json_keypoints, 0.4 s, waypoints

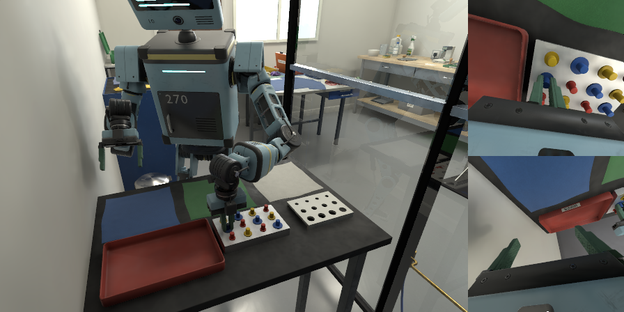R 430 -141 193, 63 22 -75, -34 94 -1, 110. L 509 234 45, -1 0 -100, -50 86 0, 12. Base. Camera 1165 374 629, -88 -15 -45, -17 99 -2
{"right": {"points": [354.1, -167.7, 282.8, 451.5, -202.7, 193.9, 408.0, -80.2, 192.9]}, "left": {"points": [509.4, 234.4, 165.1, 500.5, 248.3, 45.1, 516.7, 220.3, 45.1]}, "base": [0.0, 0.0, 0.000]}

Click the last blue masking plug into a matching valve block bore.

{"right": {"points": [356.1, -167.4, 282.5, 453.4, -202.5, 193.5, 409.8, -80.0, 192.5]}, "left": {"points": [510.0, 233.6, 146.0, 502.2, 245.9, 26.1, 516.5, 221.3, 26.0]}}
